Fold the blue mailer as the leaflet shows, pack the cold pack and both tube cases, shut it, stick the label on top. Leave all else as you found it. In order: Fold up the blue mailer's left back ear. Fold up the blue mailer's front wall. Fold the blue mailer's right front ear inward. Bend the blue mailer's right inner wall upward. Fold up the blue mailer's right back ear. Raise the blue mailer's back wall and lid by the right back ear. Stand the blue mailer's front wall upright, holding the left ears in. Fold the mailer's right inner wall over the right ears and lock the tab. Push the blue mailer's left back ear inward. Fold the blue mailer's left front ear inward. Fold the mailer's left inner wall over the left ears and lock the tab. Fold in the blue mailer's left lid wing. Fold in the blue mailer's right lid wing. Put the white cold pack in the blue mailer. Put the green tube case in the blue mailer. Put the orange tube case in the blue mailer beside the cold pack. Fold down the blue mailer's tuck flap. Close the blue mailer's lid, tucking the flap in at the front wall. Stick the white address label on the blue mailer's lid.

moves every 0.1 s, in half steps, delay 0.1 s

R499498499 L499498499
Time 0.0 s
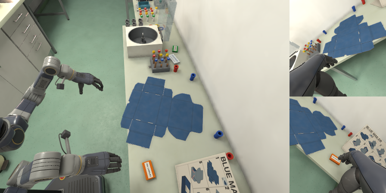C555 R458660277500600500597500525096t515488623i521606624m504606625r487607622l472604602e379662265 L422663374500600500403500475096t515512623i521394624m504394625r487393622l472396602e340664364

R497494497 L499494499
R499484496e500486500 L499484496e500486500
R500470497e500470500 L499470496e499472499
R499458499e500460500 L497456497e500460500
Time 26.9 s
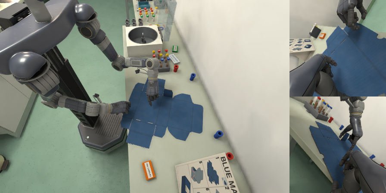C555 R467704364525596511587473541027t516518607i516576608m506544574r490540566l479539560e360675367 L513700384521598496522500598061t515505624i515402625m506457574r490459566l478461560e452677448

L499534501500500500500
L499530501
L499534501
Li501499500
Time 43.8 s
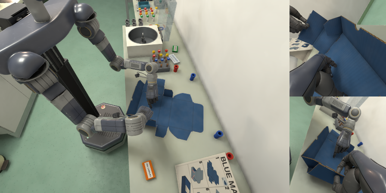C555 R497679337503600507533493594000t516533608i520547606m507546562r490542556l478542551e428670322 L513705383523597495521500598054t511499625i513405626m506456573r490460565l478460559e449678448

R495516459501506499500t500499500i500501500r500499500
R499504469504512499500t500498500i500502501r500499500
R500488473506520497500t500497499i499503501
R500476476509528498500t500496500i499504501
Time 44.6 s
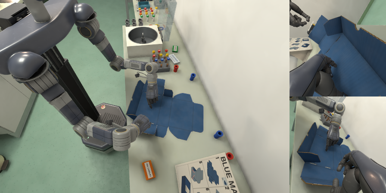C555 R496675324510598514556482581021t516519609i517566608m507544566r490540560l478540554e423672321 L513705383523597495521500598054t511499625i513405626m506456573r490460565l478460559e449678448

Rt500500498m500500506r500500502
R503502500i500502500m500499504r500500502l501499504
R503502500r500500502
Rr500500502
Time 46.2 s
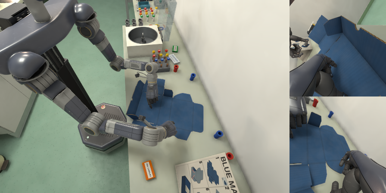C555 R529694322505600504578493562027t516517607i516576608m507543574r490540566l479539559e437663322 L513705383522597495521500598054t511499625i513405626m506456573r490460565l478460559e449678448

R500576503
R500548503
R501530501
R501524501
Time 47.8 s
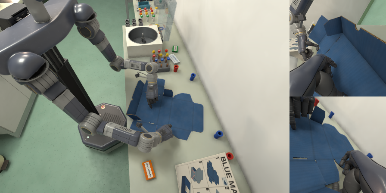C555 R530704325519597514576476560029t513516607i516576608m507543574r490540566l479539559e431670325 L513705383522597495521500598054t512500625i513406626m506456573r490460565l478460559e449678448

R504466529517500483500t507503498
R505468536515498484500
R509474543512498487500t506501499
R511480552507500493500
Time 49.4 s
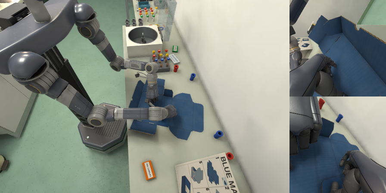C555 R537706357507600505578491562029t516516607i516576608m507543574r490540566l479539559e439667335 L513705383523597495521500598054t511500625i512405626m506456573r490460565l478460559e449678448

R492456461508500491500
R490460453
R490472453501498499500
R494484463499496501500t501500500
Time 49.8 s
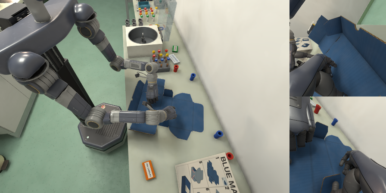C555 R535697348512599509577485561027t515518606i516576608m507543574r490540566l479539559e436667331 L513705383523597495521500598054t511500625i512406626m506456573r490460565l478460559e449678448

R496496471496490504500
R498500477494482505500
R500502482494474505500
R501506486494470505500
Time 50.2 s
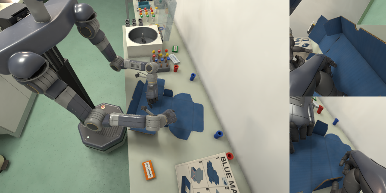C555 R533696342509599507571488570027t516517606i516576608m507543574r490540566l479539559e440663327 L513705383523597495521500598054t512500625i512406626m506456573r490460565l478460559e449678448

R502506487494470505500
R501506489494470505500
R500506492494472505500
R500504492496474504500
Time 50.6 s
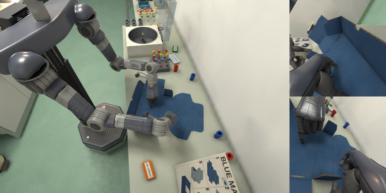C555 R533697338504600504553494584027t516517606i516576608m507543574r490540566l479539559e447655325 L513705383523597495521500598054t512500625i512406626m506456573r490460565l478460559e449678448

R502504490496474504500
R502506490493472504500
R502506493494480503500
R500502497497490503500
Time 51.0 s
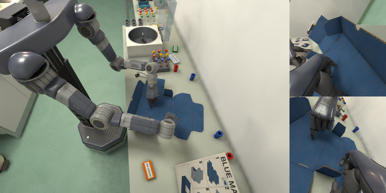C555 R533698336501600500535499594027t516517606i516576608m507543574r490540566l479539559e453646325 L513705383522597495521500598054t512500625i512406626m506456573r490460565l478460559e449678448

hold
hold
hold
Rt500505500i500495500
hold
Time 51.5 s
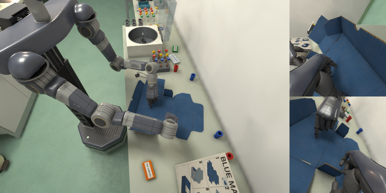C555 R533698336500600500533500594027t516518606i516576608m507543574r490540566l479539559e454645325 L513705383522597495521500598054t512500625i512406626m506456573r490460565l478460559e449678448

Ri500495500
Rt501502500i501495500
Ri501495500
Rt500499500i500495500
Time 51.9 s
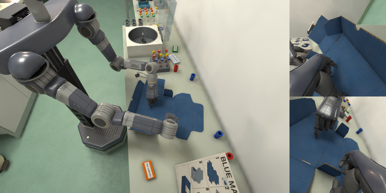C555 R533698336500600500533500594019t517523606i517569608m507543574r490540566l479539559e454645325 L513705383522597495521500598054t512500625i512406626m506456573r490460565l478460559e449678448

Rt499496500i500495500
Ri500495500
Ri501495500
Rt500499500i501495500
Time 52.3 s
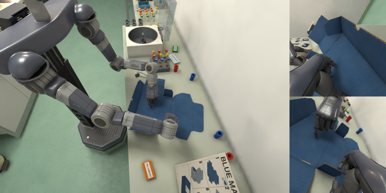C555 R533698336500600500533500594019t516519606i518563608m507543574r490540566l479539559e454645325 L513705383522597495521500598054t512500625i512406626m506456573r490460565l478460559e449678448

Ri500495500
Ri500495500
Ri500495500
Ri500495500
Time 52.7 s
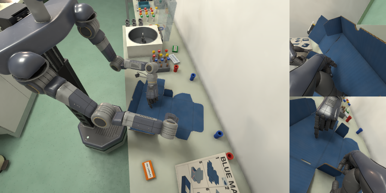C555 R533698336500600500533500594016t516519606i518557608m507543574r490540566l479539559e454645325 L513705383522597495521500598054t512500625i512406626m506456573r490460565l478460559e449678448

Ri501495500
Rt500502500i500498499
Rt501509498i502494496m500500498r500500498l500501499
Rt501505500i500498500m499500500r500500501l500501500
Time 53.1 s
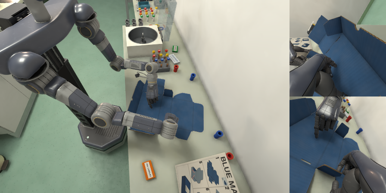C555 R533698336500600500533500594013t516520606i519553608m507543574r490540566l479539559e454645325 L513705383522597495521500598054t512500625i512406626m506456573r490460565l478460559e449678448

Rt501505500r500500501
Rt501504501m500500501l500500501
Rt501505500
Rt500505500
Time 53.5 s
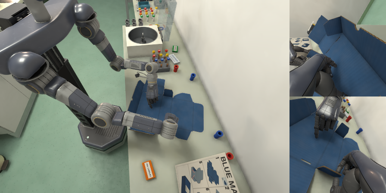C555 R533698336500600500533500594004t517528607i519551608m506543574r490540566l479539560e454645325 L513705383522597495521500598054t512500625i512406626m506456573r490460565l478460559e449678448

Rt500505500
Rt500505500
Rt500505500
Rt500502499i500498499
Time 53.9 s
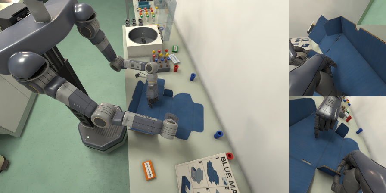C555 R533698336500600500533500594000t518534607i519551608m506543574r490540566l479539560e454645325 L513705383522597495521500598054t512500625i512406626m506456573r490460565l478460559e449678448

Rt501508495i502491494m500500498r500500498l500500498
Rt502515491i504485489m500500497r500500497
Rt502518489i504482486m500500497l501500497
Rm500500497r500500497
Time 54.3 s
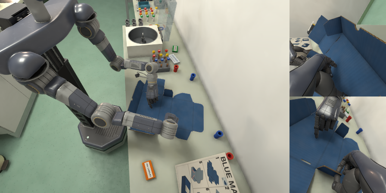C555 R533698336500600500533500594000t518535606i519551608m507543572r490540564l478539558e454645325 L513705383522597495521500598054t512500625i513405626m506456573r490460565l478460559e449678448

Rt502519489m500500497r500500497l501501497
Ri504482486m500500497r500500497
R500502497m500500497r500500497l500500498
Rm500500497r500500497l500500498
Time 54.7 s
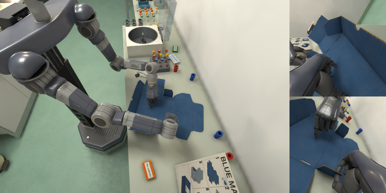C555 R533698336500600500533500594000t518536606i519551608m507543569r490540561l479540555e454645325 L513705383522597495521500598054t512500625i512405626m506456573r490460565l478460559e449678448

hold
R494498500497502497500m500500497r500501498l500501498
R480488505496502490500
R467480508495500486500
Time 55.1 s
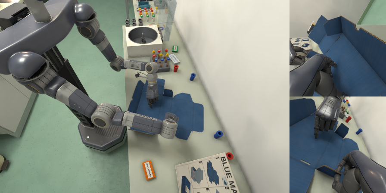C555 R532697337503600499533500594000t518536606i519551608m507544565r491541558l479541553e450651324 L513705383522597495521500598054t512500625i513405626m506456573r490460565l478460559e449678448

R458482510492500485500i504481485m500501498r499501499l500501499
R454486512491500484500
R450492513492500483500
R450498513494500484500m500501500r500501499l500500499
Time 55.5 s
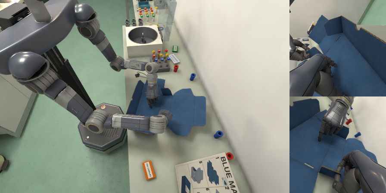C555 R524693339517598495533500594000t517537607i519551608m507544563r490541557l478542552e437665325 L513705383522597495521500598054t512500625i513405626m506456573r490460565l478460559e449678448

R450506513494500484500
R450512513491500484500
R451520514492500485500
R454528512494500484500
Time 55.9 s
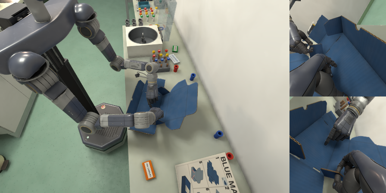C555 R515693341531595490533500594000t517537606i519551608m507545563r490542556l478542551e423675329 L513705383522597495521500598054t512500625i513405626m506456573r490460565l478460559e449678448

R457534512492500483500
R465536509494500487500
R483532505496500496500
R496526498
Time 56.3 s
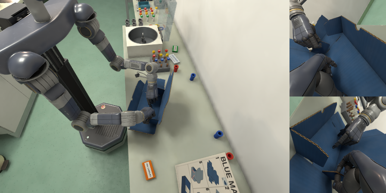C555 R507698344542590486533499594000t517537606i520550608m507545563r490542556l478542551e412681334 L513705383523597495521500598054t511500625i513405626m506456573r490460565l478460559e449678448

hold
R503516497
Rt503517489i504483487r500501499
hold
R504514496 L500532506m500500501
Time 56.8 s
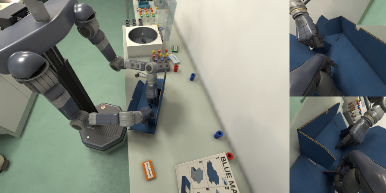C555 R507699344542590486533500595000t517536606i519550607m507545563r490543556l478542551e411681334 L513705383523597495521500598054t511499625i513405626m506456573r490460565l478460559e449678448

L501510504t504506499i502496499
L503482503t504510499i502493499
L501450499498498504500t503510498i503492499m500500501r500500501
L499428499t501507499l501501501
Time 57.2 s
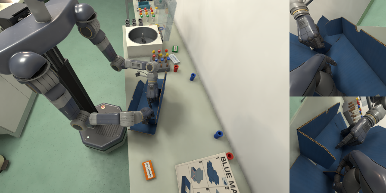C555 R507699344542590486533500595000t517536605i520550606m507545563r490543556l478542551e411681334 L513703384521598496521500598064t514507624i514399625m506456573r490460565l478460559e450678448

L494426505i501497499
L492428512
L492444515500498500500
L492464515500494500500
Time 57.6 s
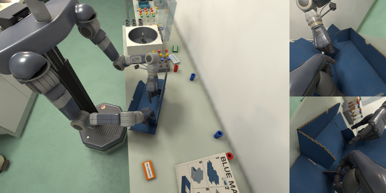C555 R508699344542590486533500595000t517536605i520550606m507545563r490543556l478542551e411681334 L512686386521598495520500598071t515512623i516395624m506456574r490460566l479461560e456675448

L492478515499490501500
L493486517496486504500
L493492519494480505500
L493496522494474505500
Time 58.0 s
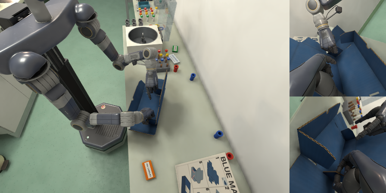C555 R508699344542590486533500594000t517536605i520550606m507545563r490543556l478542551e411681334 L511682389519598495511503599071t515512623i516395624m506456574r490460566l479461560e454676448

L493500522493468507500
L494506524493466507500
L496508522493468507500
L496508520493472507500
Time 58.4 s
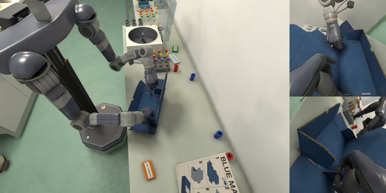C555 R508699343542590486533500594000t517536605i520550606m507545563r490543556l478542551e411681334 L509683395515599493484509598071t515512623i516395624m506456574r490460566l479461560e445680450

L495508518493474504500
L495508518493474504500
L495508518494474505500
L495508518494474505500
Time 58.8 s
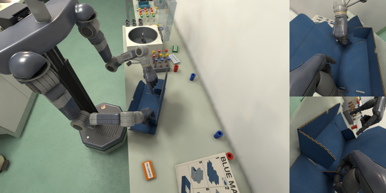C555 R508699343542590486533500594000t517536605i520550606m507545563r490543556l478542551e411681334 L508685399513599490464514592071t515512623i516395624m506456574r490460566l479461560e437682451

L495506518494472505500
L495506518493472507500
L496508517493474504500
L496508517493476504500
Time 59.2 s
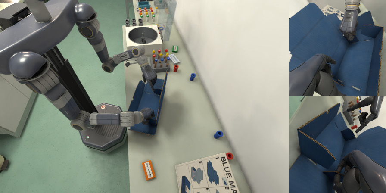C555 R508699343542590486533500594000t517536605i520550606m507545563r490543556l478542551e411681334 L507686403512599487445517582071t515512623i516395624m506456574r490460566l479461560e430684451

L495504512496484504500
hold
hold
Rt504519489i504484489 L499500499500500500500
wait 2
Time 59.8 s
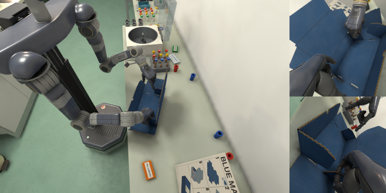C555 R508699343542590486533500594000t517536606i520550606m507545563r490543556l478542551e411681334 L507687404511598486439518577071t515512623i516395624m506456574r490460566l479461560e427684451

hold
Lt513505498i505505502
Lt515515494
Lt512519490i504505501
Lt511516491
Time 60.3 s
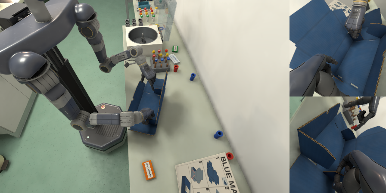C555 R508699343542590486533500594000t517536606i520550606m507545563r490543556l478542551e411681334 L507687404511598486439518577080t529522619i520400625m506456574r490460566l479461560e427684451

Lt512510492i501502500
Lt509505495
Lt510504495
Lt509501497
